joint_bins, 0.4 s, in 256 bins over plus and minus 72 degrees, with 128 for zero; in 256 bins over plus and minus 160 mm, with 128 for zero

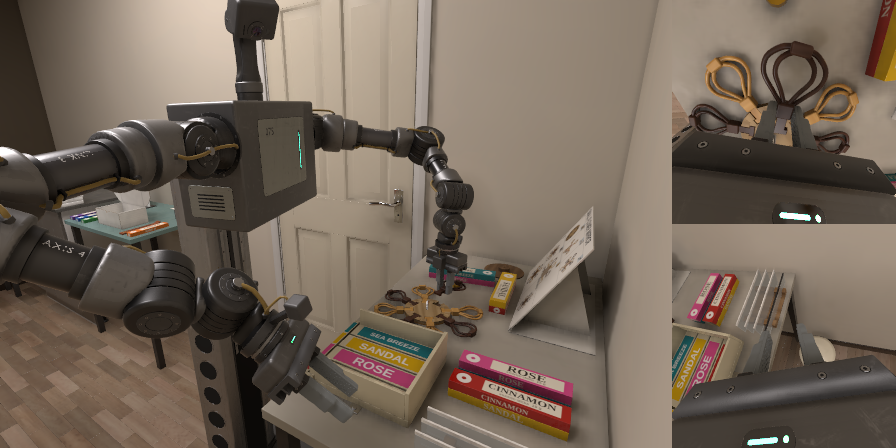R joints -1 91 -41 134 2 -36 -98, 434 -418 1049, 76 14 -64, 18 -98 0, 36. L joints 82 30 -116 92 -60 -8 31, 503 251 895, -1 0 -100, 86 -51 -1, 21. Torso joints 875. Base. Camera 584 -793 1423, -36 88 -30, 93 37 -4

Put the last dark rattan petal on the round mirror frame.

128 128 128 128 128 129 128 83 125 126 128 125 130 127 126 31 128 128 128 128
